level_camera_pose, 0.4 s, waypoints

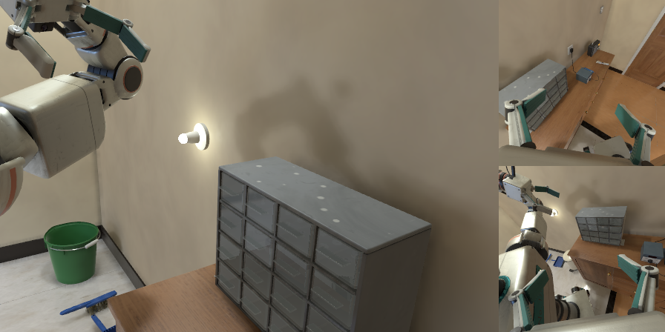R -259 81 213, 29 55 78, 92 7 -38, 144. L -196 52 561, 70 60 -39, -54 9 -84, 144. Camera 347, 2 32 95, 100 -5 0
R435520303529555578592507462144 L451513390570560461446509416144

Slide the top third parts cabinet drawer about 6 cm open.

L454516390571560465451507413128
